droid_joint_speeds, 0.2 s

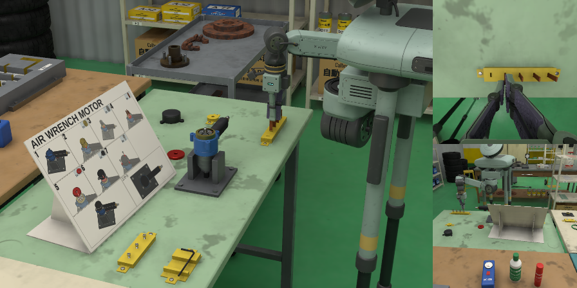R joints 100 100 -73 128 -72 97 23, 525 -201 74, 1 0 -100, 13 -99 0, 2. Torso joints 572. Base. Camera -219 1513 905, 43 -78 -45, -88 -48 -1

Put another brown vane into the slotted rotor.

[-0.18, 0.26, 0.35, -0.11, 0.41, 0.13, 0.21, 1.00, 0.000, 0.000, 0.000, 0.00]
